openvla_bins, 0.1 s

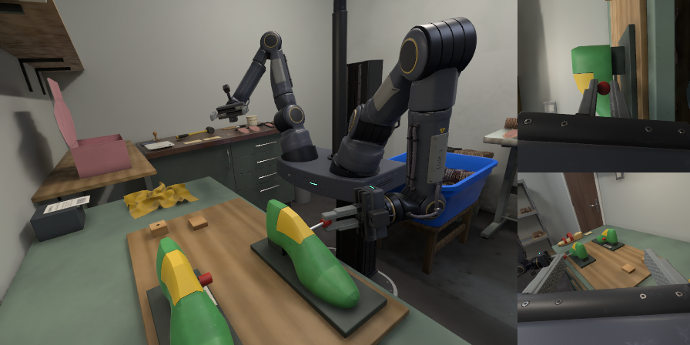R -114 -215 908, -4 38 -92, -98 17 11, 110. L 154 107 537, -98 19 -10, 17 97 20, 16. Base. Camera 356, -9 -95 -31

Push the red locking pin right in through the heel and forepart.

128 128 128 128 128 128 255 127 129 127 128 128 128 17 128 128 128
